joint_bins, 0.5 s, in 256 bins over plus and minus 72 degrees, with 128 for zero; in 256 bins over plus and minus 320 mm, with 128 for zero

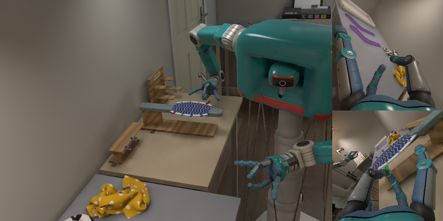R joints -37 79 -75 88 -125 -100 -20, 10 -487 131, 94 32 -9, -6 -11 -99, 0, tips 0 -7 122, 76 0 121, 0 7 121, -81 0 120. L joints 55 54 -87 115 -38 -59 -68, 534 159 246, 94 -34 -9, 8 -4 100, 18, tips 0 16 123, 95 0 110, 0 -16 123, -96 0 109. Torso joints 557. Base. Camera 1278 649 988, -58 -66 -48, -71 70 -10

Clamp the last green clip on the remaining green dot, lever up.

128 127 128 127 128 129 128 0 128 128 128 128 128 128 128 128 128 128 128 128 128 128 128 128 128 128 128 37 128 128 128 128 128 128 128 128 128 128 128 128 128 128 128 128
